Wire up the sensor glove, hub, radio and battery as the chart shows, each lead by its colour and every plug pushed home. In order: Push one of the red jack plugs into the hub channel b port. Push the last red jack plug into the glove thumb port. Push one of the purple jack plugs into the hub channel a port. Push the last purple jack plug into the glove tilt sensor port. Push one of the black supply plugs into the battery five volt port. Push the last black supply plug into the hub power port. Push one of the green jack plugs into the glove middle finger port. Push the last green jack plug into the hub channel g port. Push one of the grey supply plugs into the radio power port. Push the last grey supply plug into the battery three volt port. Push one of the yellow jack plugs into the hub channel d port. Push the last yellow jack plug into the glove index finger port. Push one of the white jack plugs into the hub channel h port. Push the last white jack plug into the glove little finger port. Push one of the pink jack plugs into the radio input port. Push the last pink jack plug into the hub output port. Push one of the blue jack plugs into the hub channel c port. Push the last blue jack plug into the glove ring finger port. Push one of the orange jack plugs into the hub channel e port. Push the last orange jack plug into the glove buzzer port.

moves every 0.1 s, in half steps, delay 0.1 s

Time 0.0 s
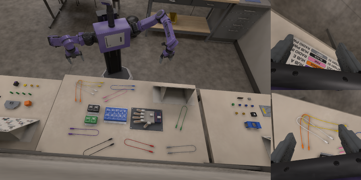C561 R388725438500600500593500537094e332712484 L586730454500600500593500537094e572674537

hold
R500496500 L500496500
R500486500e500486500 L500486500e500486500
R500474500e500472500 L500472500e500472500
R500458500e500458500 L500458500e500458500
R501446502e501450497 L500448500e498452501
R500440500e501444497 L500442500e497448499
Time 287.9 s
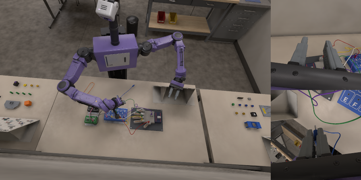C561 R491733342543578545421556478010e395699359 L582711348464524410407500537036e603687481

R430560437535542554500
R442590460534542555500
R456610471531540554500
R474622481526534548500
R484622485518528540500
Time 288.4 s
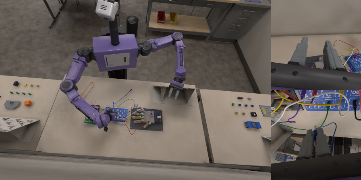C561 R477750331527579556404519519010e404701358 L582710348464524410407500537036e603687481

R492606493511520530500
R496586495506512519500
R497558499
R498536501
R498516501
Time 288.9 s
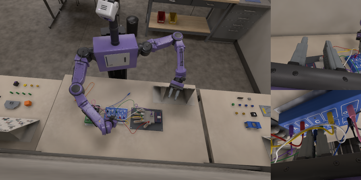C561 R476770329519578559405500531010e412708358 L582711348464524410407500537036e603687481

hold
R500502500
hold
hold
hold
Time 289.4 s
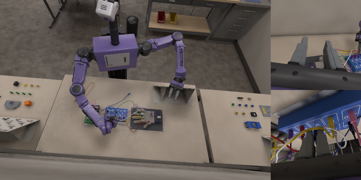C561 R476772329519578559405500531010e412708358 L582710348464524410407500537036e603687481

hold
hold
hold
R498504501
R498508501
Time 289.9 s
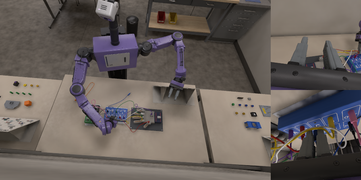C561 R476772329519578559405500531010e412708358 L582710348464524410407500537036e603687481

R498510501
R500510500
R500510500
R500510500
hold
